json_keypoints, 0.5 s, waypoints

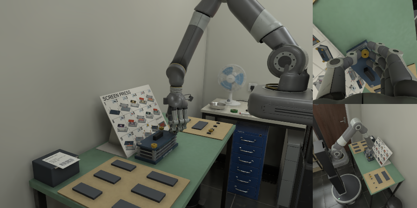R 499 4 102, -1 2 -100, -82 57 2, 20, tips 0 -22 176, 30 15 178, 0 21 178, -30 16 177. Base. Camera 89 968 481, 46 -85 -24, -88 -48 2
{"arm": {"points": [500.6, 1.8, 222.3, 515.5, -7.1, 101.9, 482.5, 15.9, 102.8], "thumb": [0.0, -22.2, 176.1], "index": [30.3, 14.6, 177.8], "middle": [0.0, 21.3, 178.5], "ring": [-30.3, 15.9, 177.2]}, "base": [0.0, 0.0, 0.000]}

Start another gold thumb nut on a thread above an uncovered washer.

{"arm": {"points": [498.2, 0.9, 220.5, 502.6, -7.7, 100.3, 493.9, 15.8, 100.9], "thumb": [0.0, -19.6, 175.2], "index": [30.3, 14.4, 177.8], "middle": [0.0, 16.3, 176.6], "ring": [-30.3, 15.9, 177.1]}, "base": [-0.1, 0.0, 0.000]}
